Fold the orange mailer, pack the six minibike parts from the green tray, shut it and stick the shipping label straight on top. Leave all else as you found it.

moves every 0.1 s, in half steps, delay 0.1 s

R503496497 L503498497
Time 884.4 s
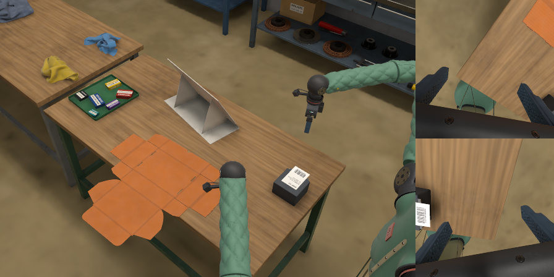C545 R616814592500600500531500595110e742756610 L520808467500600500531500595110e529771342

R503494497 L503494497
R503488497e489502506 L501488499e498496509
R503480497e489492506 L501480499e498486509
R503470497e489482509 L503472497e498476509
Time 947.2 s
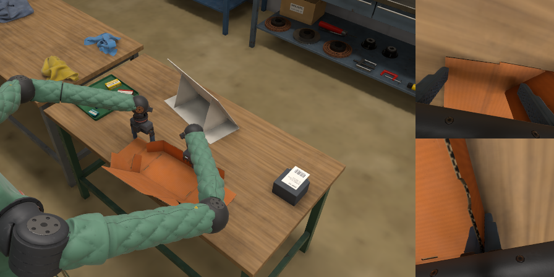C545 R486861567500600500561501579003e502778443 L424859603501599487579491439110e306761586

L577492445506502508500e598510487
L586494471505500507500e614512482
L575494495503500506500
L551492509503500503491
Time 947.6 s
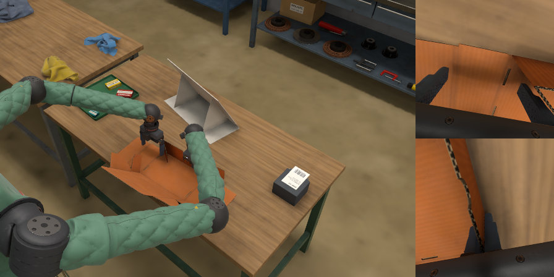C545 R487861567500600499561501579003e501778444 L438858592495600492579498438109e321761585

L516486512501500499500
L483476509498500493467
L451456515495498487500
L429442522492498482466
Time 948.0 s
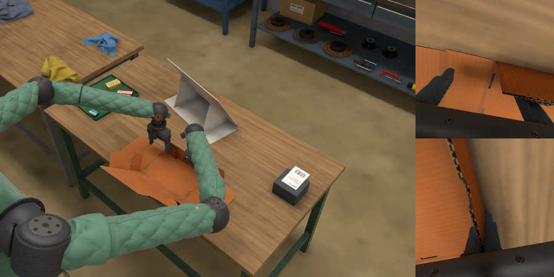C545 R487861567500600499562501578003e502778444 L443856594496600492578498438082e324761584

L416440524491498481500e395484515
L410450524491498481475e394488509
L402466530491498481500e385496501
L401488531489500479481e391508492
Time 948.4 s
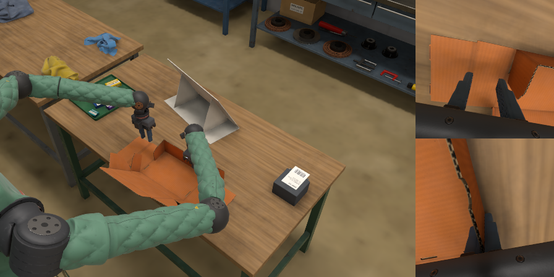C545 R487861567500600500562501579003e502778443 L427844599509599486578484439030e300756588

L398500534489500479500e393510487
L404506531491500481489e407512483
L412506528494500483500e421510482
L432506522495500487500
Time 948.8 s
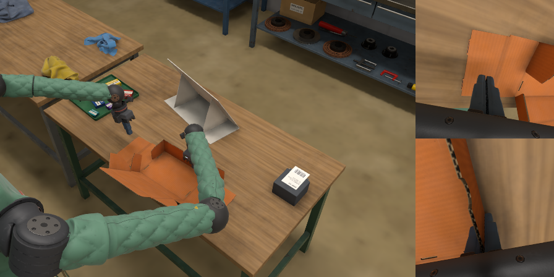C545 R487861567500600500562501579003e502779443 L409844606522596480575471441001e275756586

L462502512495500493500
hold
hold
hold
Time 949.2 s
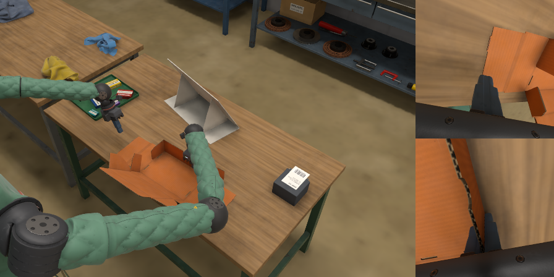C545 R487861567500600500562501579003e502778443 L397845610529593477572462442000e265757583

hold
hold
L498496496
hold
L501498496
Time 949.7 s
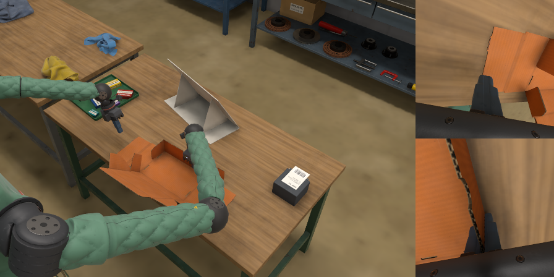C545 R487861567499600499562501579003e501778443 L397845610529593477573463442000e265757583

hold
hold
R503494497508500510500 L501524496500498497500
R506484497514500518500 L505554494498498496500
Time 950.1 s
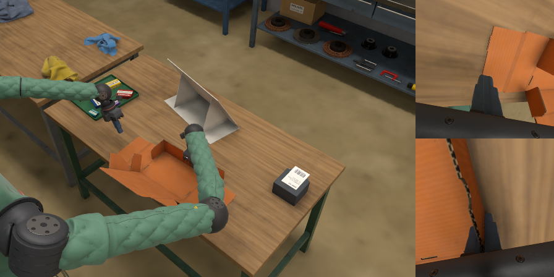C545 R487861567499600499562501579003e501778443 L397845609529593477573463442000e265757583

R507484495513500515500 L507570490496498496500
L511564488497500494500e534540496
L519542482498500496500
L529516475
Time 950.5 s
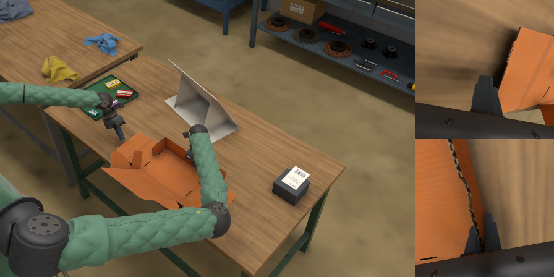C545 R487859567493600505562501579003e503779439 L398858608532591475572459444000e267763582

L533488473498500496500
L529470475495500493500
R499502499499498499500 L531456474494500492500
R493506502497500494500 L541452467494500492500
